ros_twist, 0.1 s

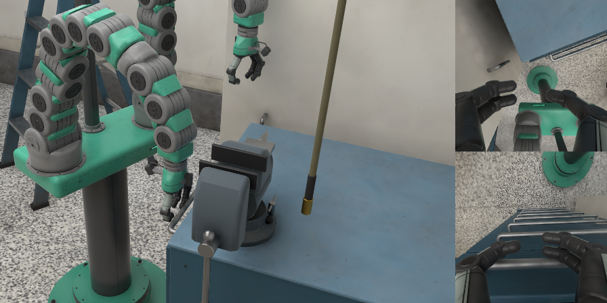R 583 -202 43, 0 0 -100, -39 92 0, 30, tips 0 -24 130, 12 23 131, -12 23 131. L 460 202 260, 1 0 -100, -3 -100 0, 42, tips 0 30 130, 12 -29 131, -12 -29 131. Camera 1395 -988 917, -54 66 -52, 75 66 6

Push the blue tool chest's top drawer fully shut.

right_twist: {linear: {x: -0.048, y: -0.016, z: 0.000}, angular: {x: 0.00, y: 0.00, z: 0.00}}
right_gripper: {position: 0.037}
right_thumb: {thumb_x: 0.000, thumb_y: -0.045, thumb_z: 0.000}
right_index: {index_x: 0.000, index_y: 0.040, index_z: -0.005}
right_middle: {middle_x: 0.000, middle_y: 0.044, middle_z: -0.006}
left_twist: {linear: {x: 0.000, y: 0.000, z: 0.000}, angular: {x: 0.00, y: 0.00, z: 0.00}}
left_gripper: {position: 0.042}
left_thumb: {thumb_x: 0.000, thumb_y: 0.000, thumb_z: 0.000}
left_index: {index_x: 0.000, index_y: 0.000, index_z: 0.000}
left_middle: {middle_x: 0.000, middle_y: 0.000, middle_z: 0.000}
